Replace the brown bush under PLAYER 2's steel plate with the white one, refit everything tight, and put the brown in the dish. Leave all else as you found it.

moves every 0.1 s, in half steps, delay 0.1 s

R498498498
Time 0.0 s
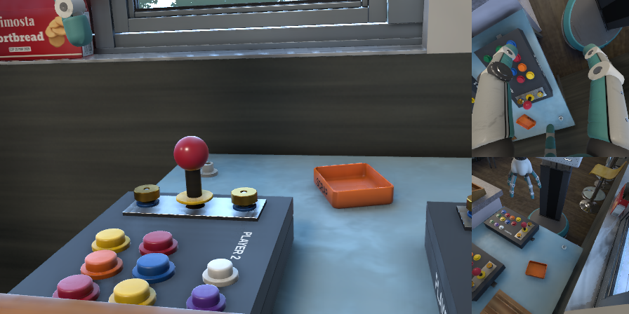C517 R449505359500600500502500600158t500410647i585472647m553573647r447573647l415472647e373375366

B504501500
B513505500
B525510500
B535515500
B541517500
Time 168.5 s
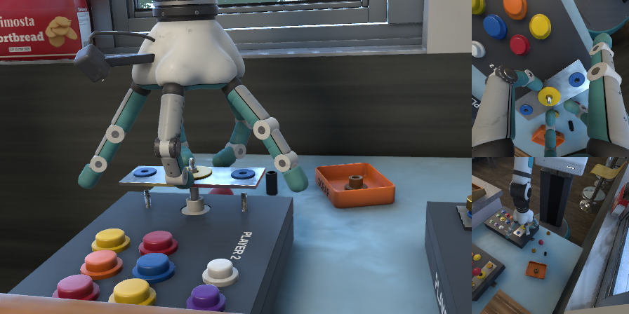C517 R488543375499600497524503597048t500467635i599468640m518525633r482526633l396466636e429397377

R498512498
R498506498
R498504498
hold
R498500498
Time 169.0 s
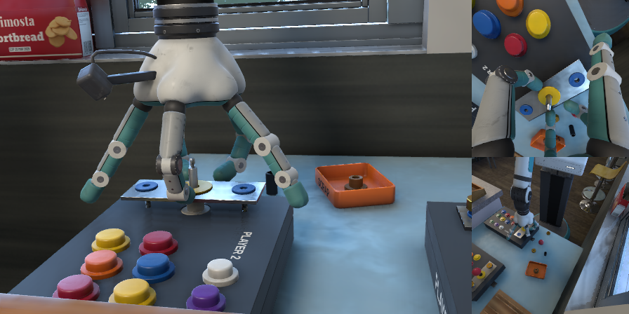C517 R488546375499600497524503597048t500467635i599468640m518525633r482526633l396466636e431400377

R498500498
R498502498
hold
R500502498
R498502498
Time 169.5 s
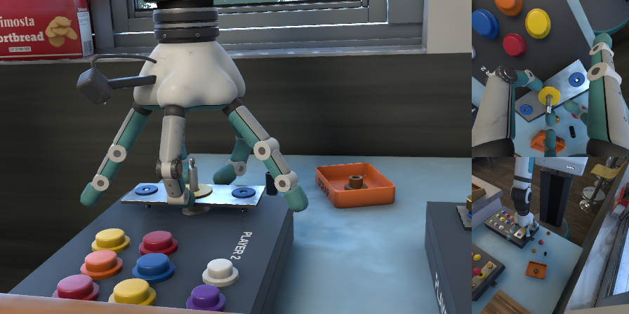C517 R488547375499600497524503597048t500467635i599468640m518525633r482526633l396466636e431400377

R498504498
R498504500
R498504500
hold
hold
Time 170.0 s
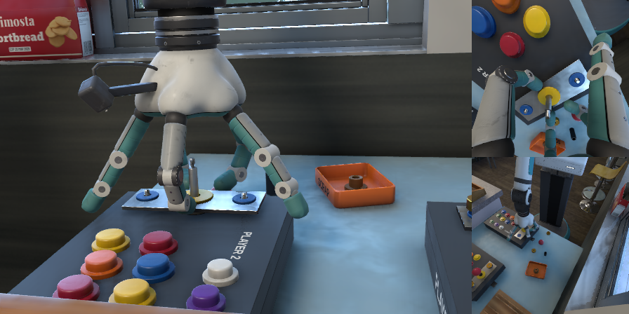C517 R488549375499600497524503597048t500467635i599468640m518525633r482526633l396466636e432401377

hold
R498502498
R498506498
R500506498
R500504498
R498502498
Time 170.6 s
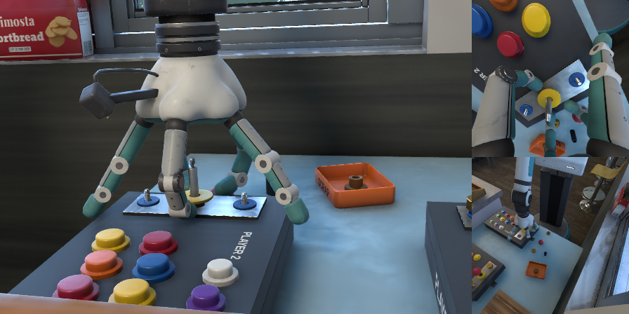C517 R489551375499600497524503597048t500467635i599468640m518526633r482526633l396466636e433402377

hold
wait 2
Rt500504498i501500499m499497499r501497499l498499498
Rt500500501i501500500m500499500r500499500l500499500
R498500498t500499501m500501500r500501500l500500501
Rm501501500r499501500l501501501
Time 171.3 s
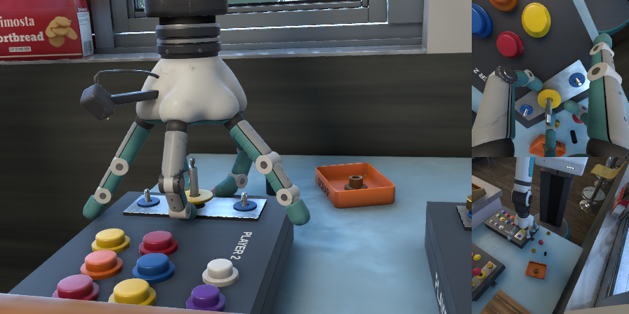C517 R489551375499600497524504597048t500467635i600468640m518526633r482526633l395465635e433403378

Rm501501501
Rt500498502i499500501m501502502r499502502l500500499
Rt500496505i498500501m502503504r498503504l500500499
Rt500496504i499500501m503503504
Rt500496502m503504504r497504504
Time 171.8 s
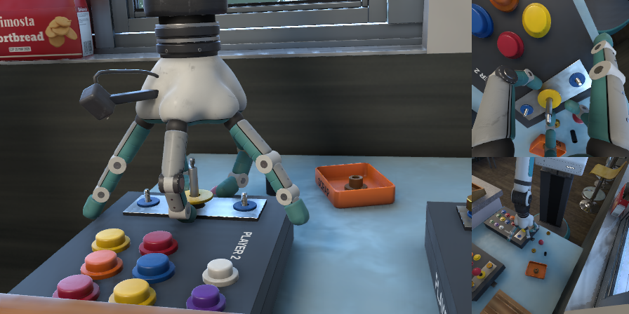C517 R489550375499600497524503597052t500465637i599468640m519527635r481527635l396466636e433403377

Rt500497500
Rt500499498m503504503r497504503
Rt500501497
Rt500500501m503505503r496504503
Rm504505503r496505503
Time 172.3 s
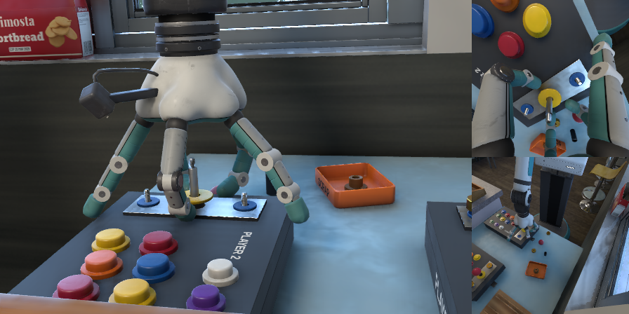C517 R489550375499600497524503597054t500463636i599468640m520528636r481528636l396466635e433402377

Rr495505503
Rt500500501
Rt500500501m504505503r495505503
hold
Rm504505503r495505503
R498502500t500499501
R496494500m504505503
R496476500m504505503r496504503
R498452500
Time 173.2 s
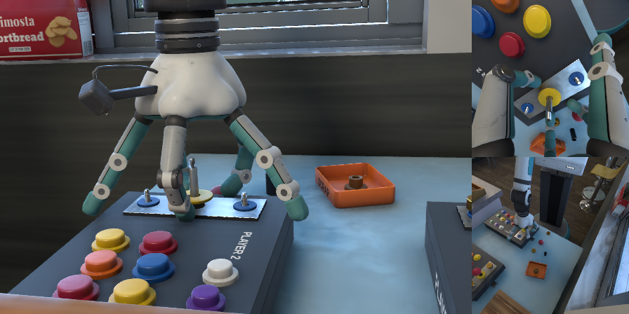C517 R488549375499600497524503597062t500463639i599468640m523532639r476532639l396466635e433402377

R500434498i506498496m499499500r501499500l497499499
R498432498t500501500i507498495m497496499r503497499l496499498
R498444498t500501499i505498496m497496498r503496498l495498496
R498460498i508497493l495498496
R500478498i508498493
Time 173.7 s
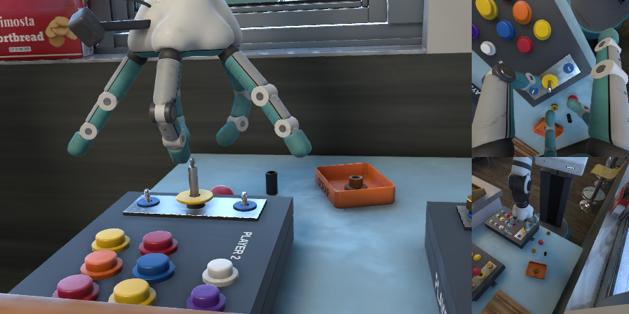C517 R488535375499600497524503597059t500463639i604466637m522531639r477531639l392465633e425393378

R498490498l497499498
Ri504499497
hold
hold
Rt500498502i499500501m501502502r499502502l499500499
Rt500485508i494502505m508511508r492511508l506502505
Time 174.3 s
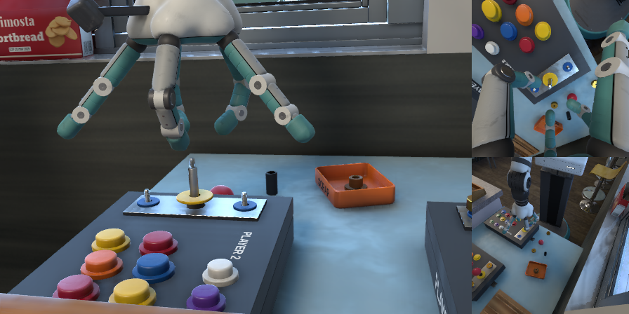C517 R488532375499600497524503597058t500463638i612464630m522530638r478530638l389464631e423392378

Rt500466511i484505511m516522510r484522510l515505511
Rt500457507i478507514m524532507r477532507l521507513
Rt500465501i481506511m521529502r479529502l517505509
Rt500481497m515521498r485521498l509503503
Rt500491497
